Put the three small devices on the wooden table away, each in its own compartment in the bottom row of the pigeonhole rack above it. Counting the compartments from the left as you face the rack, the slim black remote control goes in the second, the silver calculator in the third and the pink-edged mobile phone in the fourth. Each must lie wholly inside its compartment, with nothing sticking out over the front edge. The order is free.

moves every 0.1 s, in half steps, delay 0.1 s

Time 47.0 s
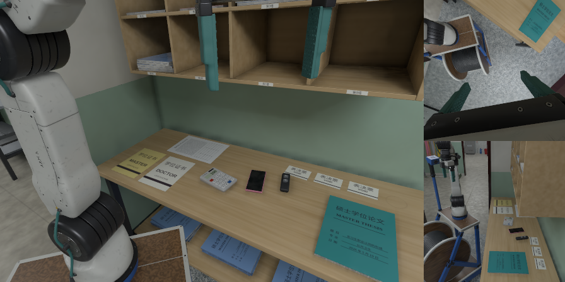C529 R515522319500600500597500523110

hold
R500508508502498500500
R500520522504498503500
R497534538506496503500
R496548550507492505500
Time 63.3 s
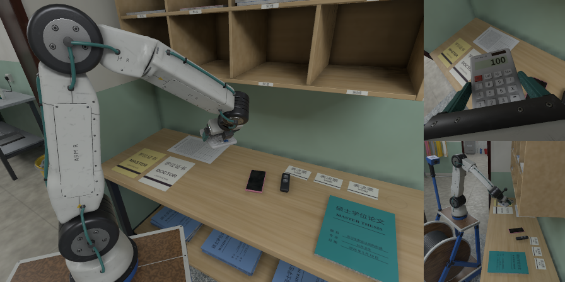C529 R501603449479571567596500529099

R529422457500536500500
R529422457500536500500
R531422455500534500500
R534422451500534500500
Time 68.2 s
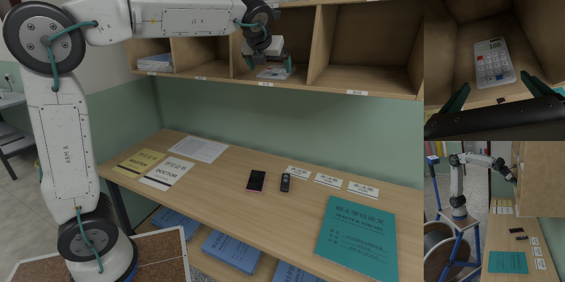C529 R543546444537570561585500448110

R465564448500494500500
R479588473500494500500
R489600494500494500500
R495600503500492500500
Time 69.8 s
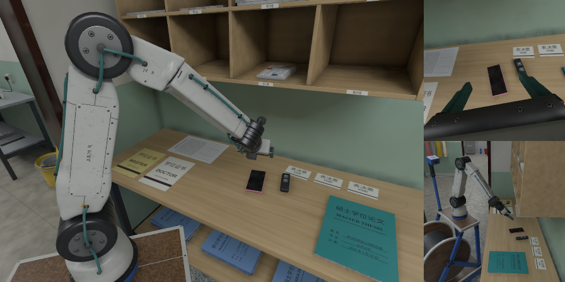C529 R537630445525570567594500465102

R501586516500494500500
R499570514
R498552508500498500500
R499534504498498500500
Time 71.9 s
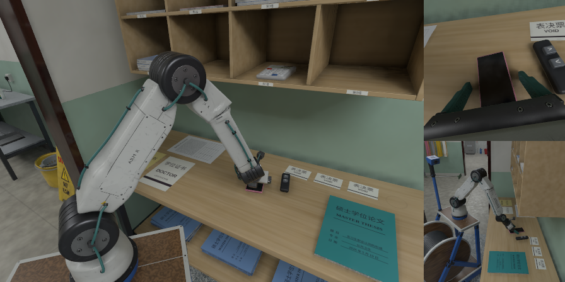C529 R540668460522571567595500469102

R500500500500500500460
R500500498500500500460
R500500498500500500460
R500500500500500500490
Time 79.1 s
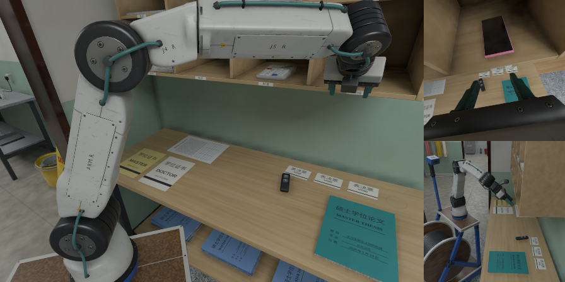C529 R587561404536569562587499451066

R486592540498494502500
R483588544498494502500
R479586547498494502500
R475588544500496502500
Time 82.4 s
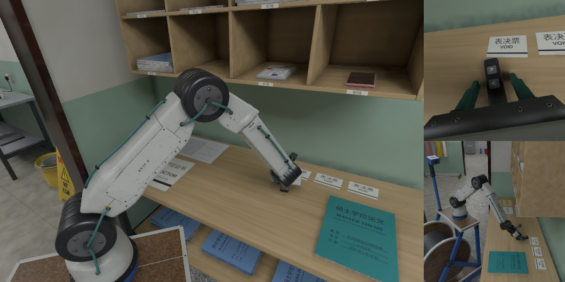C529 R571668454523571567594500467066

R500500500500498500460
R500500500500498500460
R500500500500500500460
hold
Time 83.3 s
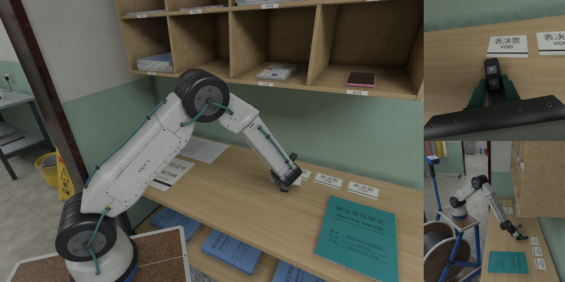C529 R571668454523571567595500468035

R489454496
R476436495500502500500
R462422495
R452416493498504502500
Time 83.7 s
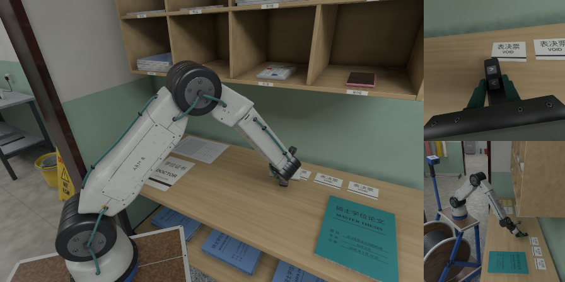C529 R567656453524570567594500467035

R446414494
R442416495500504500500
R440418495500504500500
R440418495500504500500
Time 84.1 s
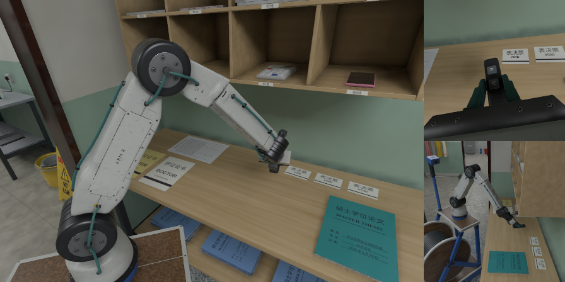C529 R555637452526571565593500463035

R438418494500504500500
R436420494500504502500
R436420494500504502500
R436422494500504500500
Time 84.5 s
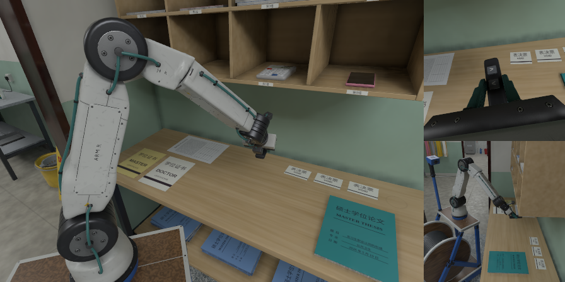C529 R541619451528571564592500460035

R436422492500504500500
R434422491500504500500
R434422491500504500500
R434422491500504500500
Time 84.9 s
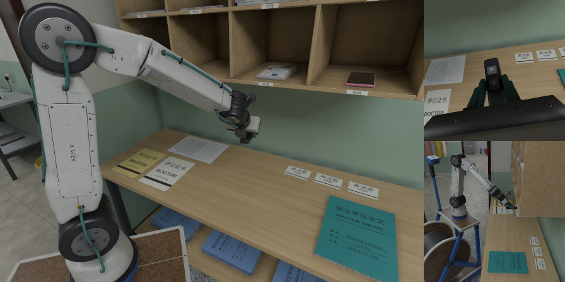C529 R526602449530571563590500457035

R435424490500504502500
R434424491500504502500
R434424491500504502500
R432422493498504502500
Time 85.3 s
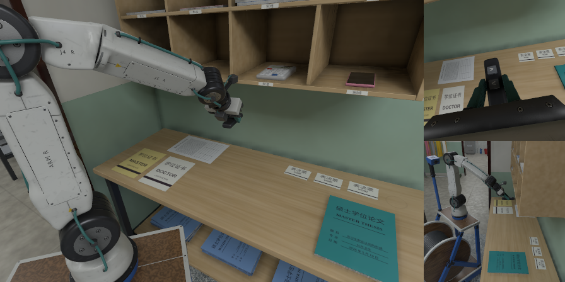C529 R511585447532571562589500454035

R434422495498504502500
R435422498497504504500
R436422502495504503500
R439420511495504503500
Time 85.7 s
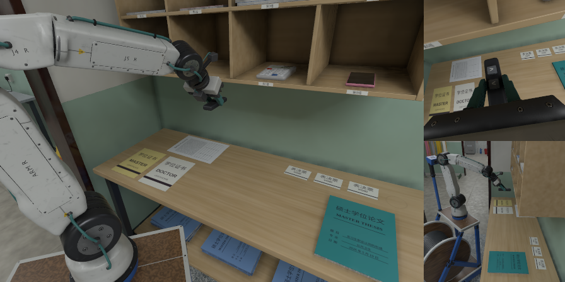C529 R496567447533573559587500451035

R443422524
R445428534500502502500
R449444541502504498500
R455462544507504497500
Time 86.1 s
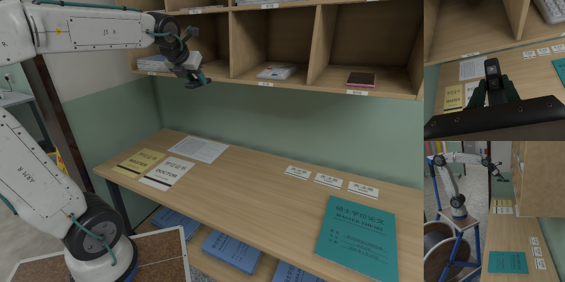C529 R484551453534575557586500449035

R465480536507502497500
R475492526507500497500
R487500514
hold
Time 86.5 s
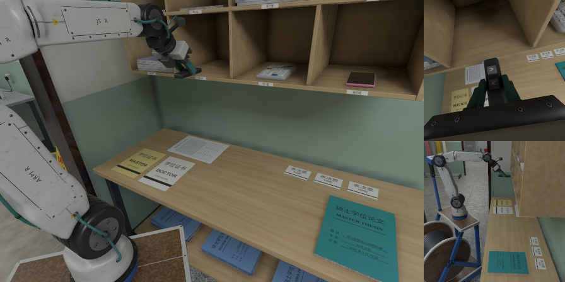C529 R477547460537571560585500447035

hold
hold
R509500516500500498500
R520504534
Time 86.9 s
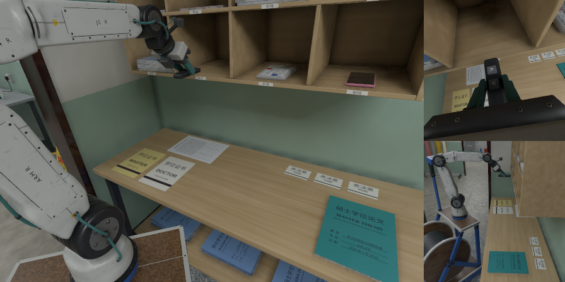C529 R478547461537571560585500447035

R533506553
R540504567
R543506573
R543504573
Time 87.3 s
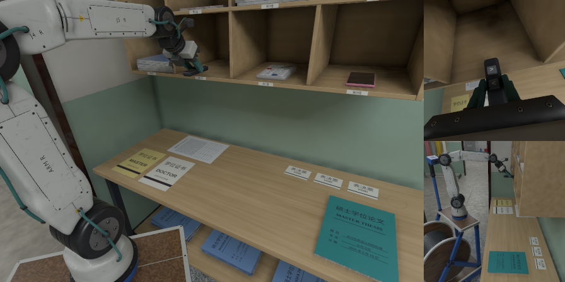C529 R486548475537571560585500447035

R543504573
R541504571
R537504564
R533506553
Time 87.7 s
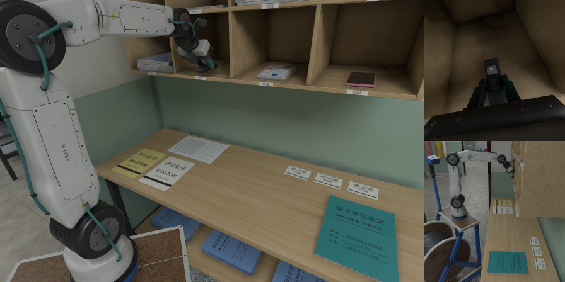C529 R496549491537571560585500447035

R523510539
R515512525
R508510514
R503508505500500500531
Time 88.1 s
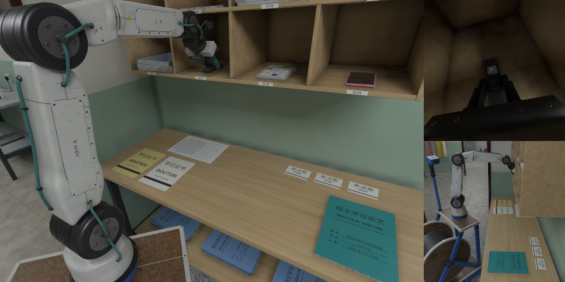C529 R500552497537571560585500447035

hold
hold
hold
hold
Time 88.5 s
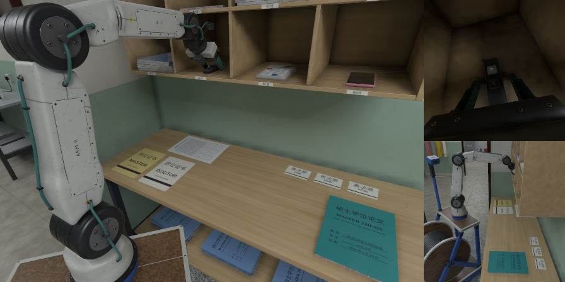C529 R500552497537571560585500447066

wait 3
R494492489
R486480477
R477470463
R469470449
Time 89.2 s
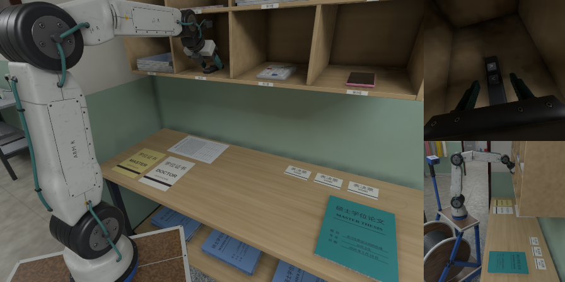C529 R497549492537571560585500447066

R460480431
R454492422500500500540
R451496417500500500540
R453498418500500502540
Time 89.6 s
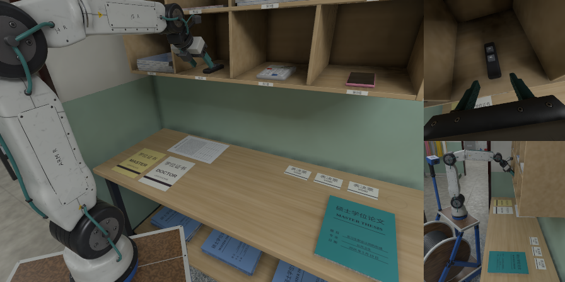C529 R487546476538570560585500447066

R457498427500500502540
R465498440498500500540
R474498456498500500518
R483500470
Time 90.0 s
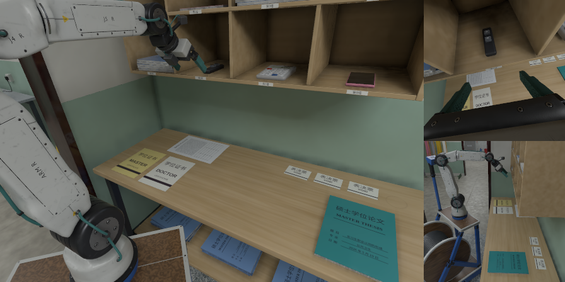C529 R478545463537570560585500447106

R492500486
R499500496
hold
hold
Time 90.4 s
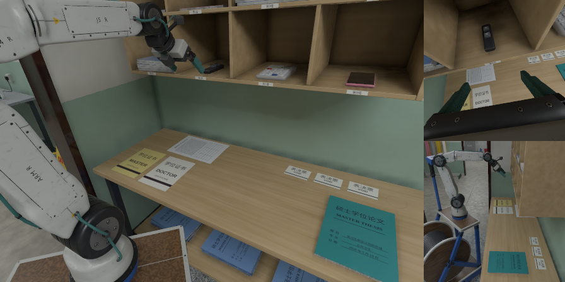C529 R477545461537571560585500447110

hold
hold
hold
hold
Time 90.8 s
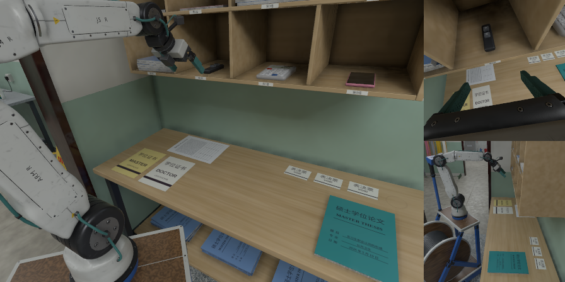C529 R477545461537571560585500447110

hold
hold
hold
hold
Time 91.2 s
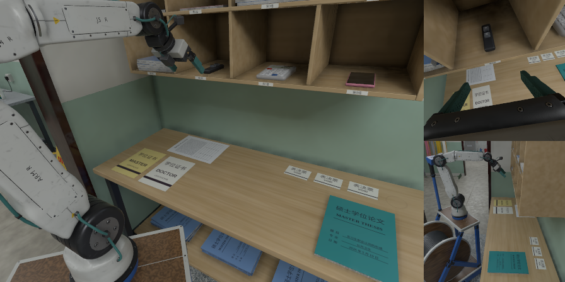C529 R477545461537571560585500447110

done
